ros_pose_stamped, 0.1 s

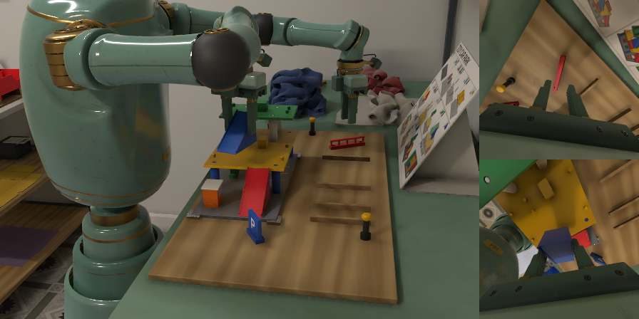R 352 -76 970, 0 -2 -100, 92 -38 1, 47. L 598 218 899, 0 0 -100, 39 -92 0, 32. Base. Camera 523 -1142 1338, -15 91 -38, 99 15 -4
right_pose: {position: {x: 0.3520, y: -0.0758, z: 0.9696}, orientation: {x: 0.832, y: 0.555, z: -0.005, w: 0.006}}
right_gripper: {position: 0.0471}
left_pose: {position: {x: 0.5981, y: 0.2178, z: 0.8990}, orientation: {x: -0.980, y: -0.198, z: -0.001, w: 0.001}}
left_gripper: {position: 0.0318}
base: {forward: 0.0000, left: 0.0000, turn_left: 0.000}

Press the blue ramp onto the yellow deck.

right_pose: {position: {x: 0.3435, y: -0.0226, z: 0.9687}, orientation: {x: 0.770, y: 0.638, z: -0.003, w: 0.002}}
right_gripper: {position: 0.0371}
left_pose: {position: {x: 0.5980, y: 0.2179, z: 0.8989}, orientation: {x: -0.980, y: -0.198, z: -0.001, w: 0.000}}
base: {forward: 0.0000, left: 0.0001, turn_left: 0.000}
